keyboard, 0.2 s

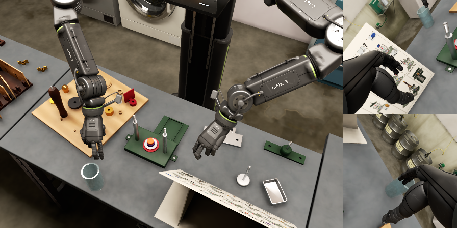R -212 858 499, 1 100 0, -1 0 -100, 75, tips 13 -5 104, 20 84 105, 6 83 106, -9 34 55, -18 33 50. L 119 812 463, 0 100 0, 73 0 68, 50, tips 13 -8 105, 20 -70 106, 5 -71 105, -9 -34 56, -18 -33 50. Base. Camera 985, 2 81 59, 100 -2 0

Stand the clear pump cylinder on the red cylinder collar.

R> a6 r4 s14 e7 l1 x1
